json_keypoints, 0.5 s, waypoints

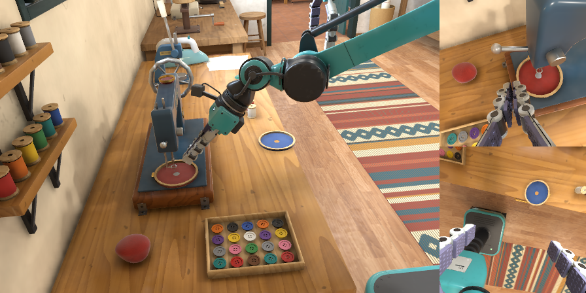R 488 -258 347, 0 0 -100, 0 -100 0, 116. L 842 -89 152, 64 -4 -77, -7 -100 0, 2. Camera 784 621 611, -2 -85 -53, -100 6 -7
{"right": {"points": [488.0, -257.6, 466.8, 487.8, -189.8, 346.7, 487.7, -325.8, 347.0]}, "left": {"points": [764.6, -84.2, 243.6, 840.9, -100.4, 151.6, 842.4, -78.1, 151.7]}}

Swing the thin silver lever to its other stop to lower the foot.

{"right": {"points": [488.2, -258.1, 466.7, 488.2, -190.2, 346.6, 488.1, -326.2, 346.8]}, "left": {"points": [803.6, -79.8, 324.2, 879.7, -95.6, 232.2, 881.2, -75.6, 232.3]}}
